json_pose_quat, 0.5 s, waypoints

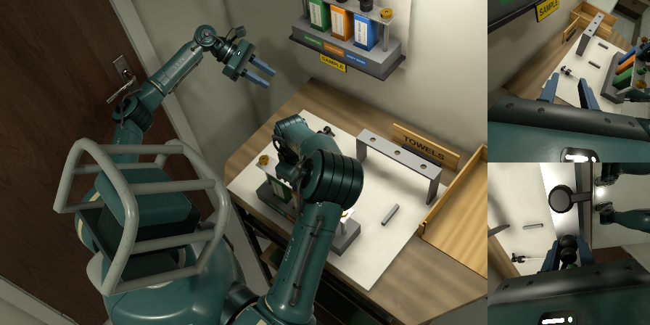R 423 29 180, 0 0 -100, -100 -8 0, 31. L 621 302 230, 27 -77 -57, -94 -33 1, 38. Base. Camera -20 -464 1203, 32 51 -80, 66 -72 -20
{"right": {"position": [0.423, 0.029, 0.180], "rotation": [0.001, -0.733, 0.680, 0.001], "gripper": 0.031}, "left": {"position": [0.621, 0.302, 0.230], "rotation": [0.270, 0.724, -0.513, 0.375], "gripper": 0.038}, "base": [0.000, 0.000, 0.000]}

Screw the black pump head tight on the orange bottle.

{"right": {"position": [0.423, 0.029, 0.184], "rotation": [0.001, -0.716, 0.698, 0.002], "gripper": 0.022}}
